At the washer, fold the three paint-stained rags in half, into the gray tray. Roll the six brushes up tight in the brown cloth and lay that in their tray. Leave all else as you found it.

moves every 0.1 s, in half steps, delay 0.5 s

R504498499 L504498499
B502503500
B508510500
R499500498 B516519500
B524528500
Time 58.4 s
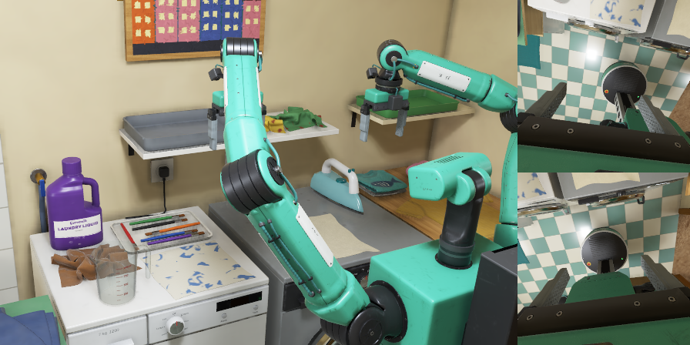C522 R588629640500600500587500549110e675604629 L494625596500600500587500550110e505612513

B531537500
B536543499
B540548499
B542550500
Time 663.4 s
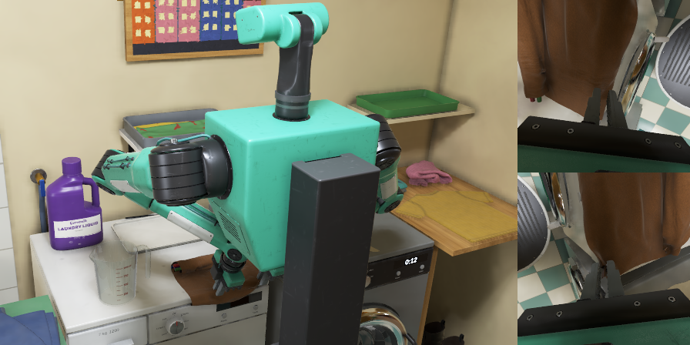C522 R514744640478590538455456578018e601683672 L482745623472590535544544422012e416654616

R490476501490500495500 L492478502490500495500
R483482514487500494500 L485480513490500495504
R474484525486500494500 L476484524487500494500
R471486533486500494504 L471486533485500492500e464456486
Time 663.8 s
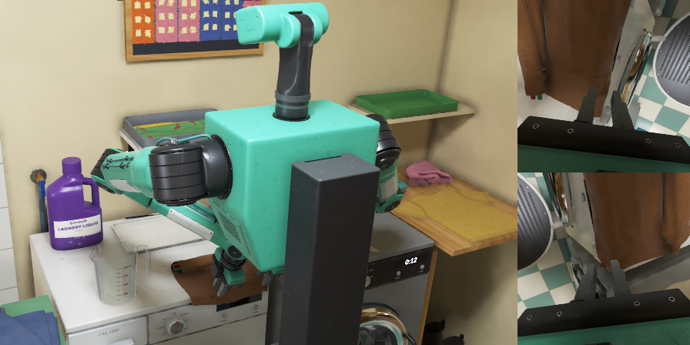C522 R515742638479591536455459579022e601683672 L483742621473591533545542421023e415653616

R467486536486498494500 L470486537485500492500e467454488
R467488536486498494500 L469486540487500492504e472462486
R467490536486500494500 L470490539487500492500e472466486
R465492536486500496505 L470494539487500494503
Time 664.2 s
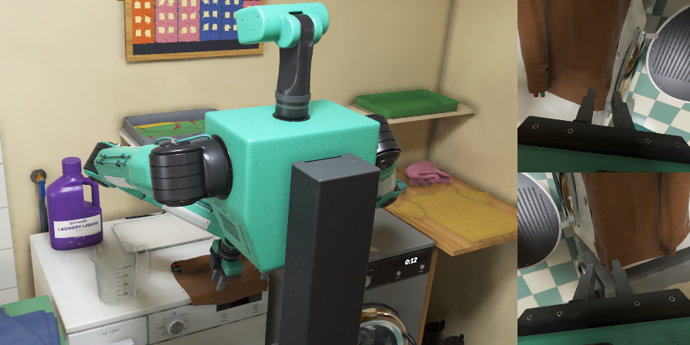C522 R513737639483594529453467582025e599680675 L482738622477594526546534418027e410647615

R465496536486500496500 L472498538487500494500
R465500536486500496503 L472500538486500496503
R465504536486500496500 L472502538486500496500
R467504536486500496500 L474504538488500495500
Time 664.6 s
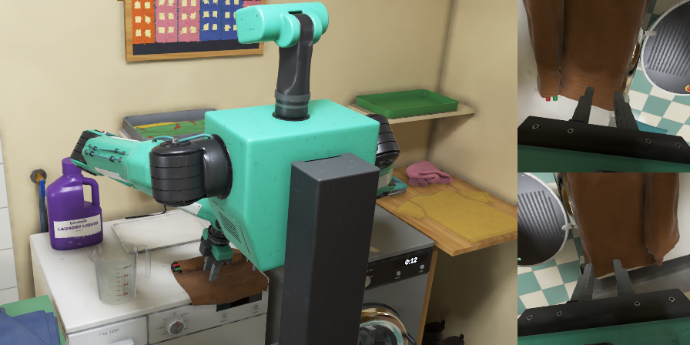C522 R507735647487598518452478585029e596675679 L475735630483597516548522415031e403639612

R471504533489500497500 L475506533489500497500
R473504528491498497503 L479504528491500497503
R481502521493498498500 L487502519493500498500
R489500512496500499500 L491500511
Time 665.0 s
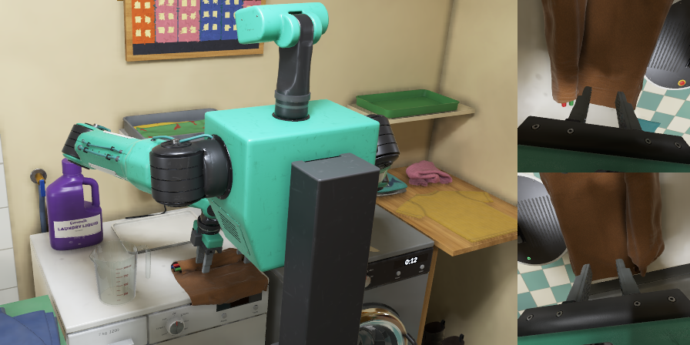C522 R499734655491599507451489587037e591673682 L469735639487599506549511413037e400634610

hold
R499498498 L500498500500500500500
hold
hold
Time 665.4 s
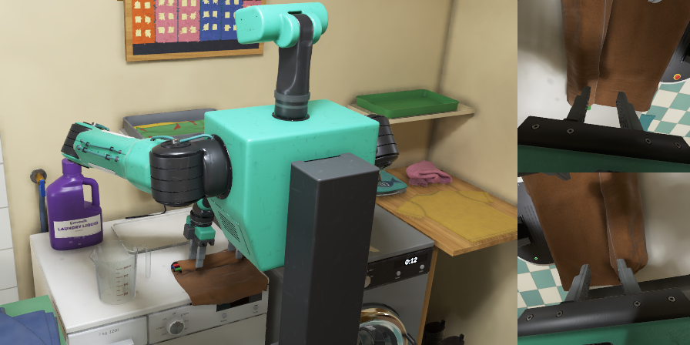C522 R493736663493600498450498587040e586672684 L464736646490599497549502413040e400634610

R496500501500500500505 L498500501501500497504
R490502503501500502516 L493502504501500497512
R483502507499500503500 L490504507503498497500
R480502509497500503510 L487504511503500495507
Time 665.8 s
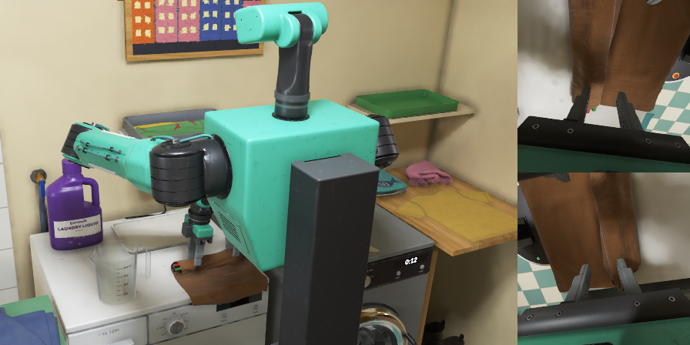C522 R491736665494600496450500587040e585671684 L463736648491599495549500413040e400634610

R478502511497500505500 L487502513502500493500
R480502509499500504505 L488504514504500494504
R483504507499500504500 L491506511503500497500e497502497
R487508504e488498502 L494508506501500497500e500502500
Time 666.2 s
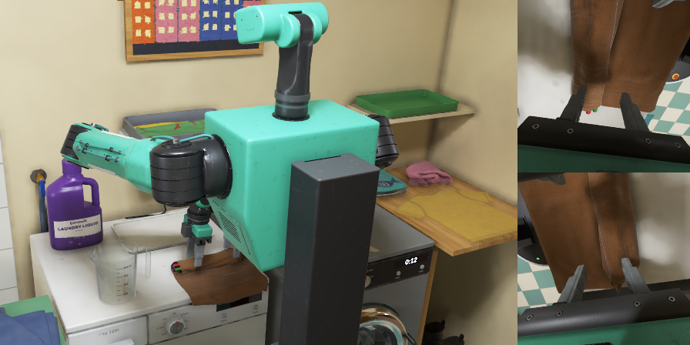C522 R490736665493600496450500587056e584671684 L462737649492600496549500413052e399634609

R490512503 L495510504
R492512502500500500504 L497514503502500499503
R496510499 L499512503
R497506499 L500506500500500500500
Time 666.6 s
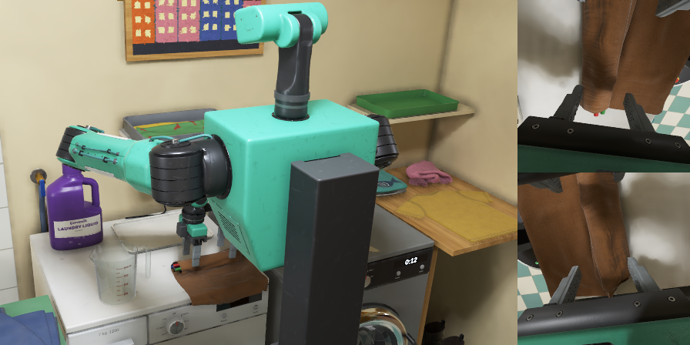C522 R486737668491599494450500587071e582672684 L460738652496600498549500413063e397635607

R499502498 L499502498
hold
hold
hold
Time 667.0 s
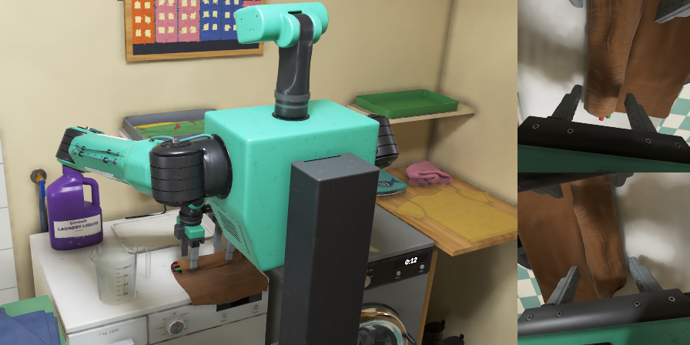C522 R483740669490599494450500587075e580672684 L458740653497600498549500413066e397636607

R499500498
R499502498 L501502497
R501506497 L501504497
R501508497 L501508497
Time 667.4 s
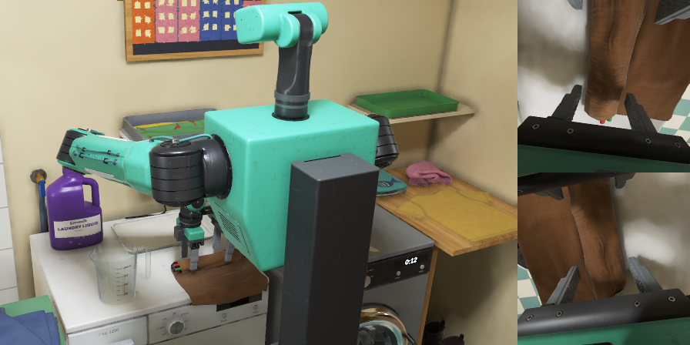C522 R483741669489599494450500587075e580673684 L458742654497600498549500413066e397637607

R501510497 L500508500
R499510498 L500508500
R499510498 L501508497
R499510498 L501510496
R501510497 L501510497
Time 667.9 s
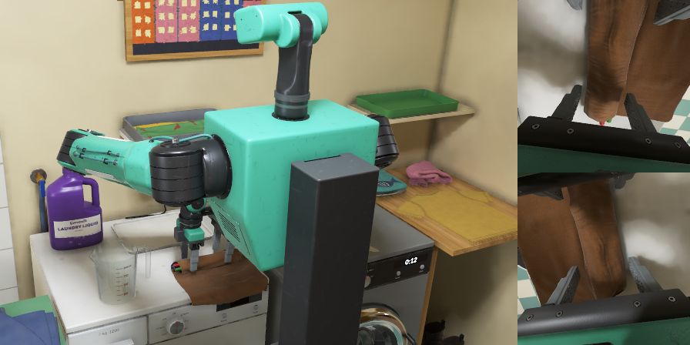C522 R483742669490599494450500587075e580673683 L458742654497600498549500413066e398637607

R501508497 L501508497
R502508499 L501508497
R500506500 L499506498
R499504498
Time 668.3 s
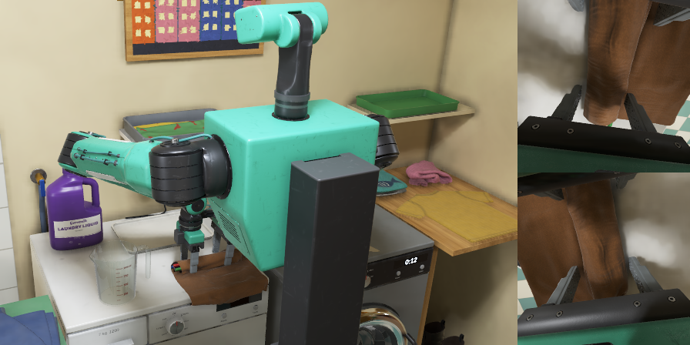C522 R483744669490599494450500587075e580674683 L458745654497600498549500413066e398639607

hold
hold
hold
R502498499500500500497 L500498500500500500497
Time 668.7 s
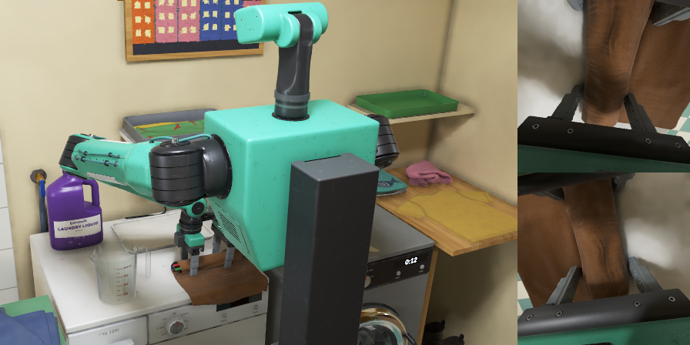C522 R483747669490599494450500587075e580675682 L458747654497600498549500413066e399641607

L499498498500500500496
L501498497
R501498497500500500497
L501500497500500500497
R499498498500500500497 L499500498500500500496
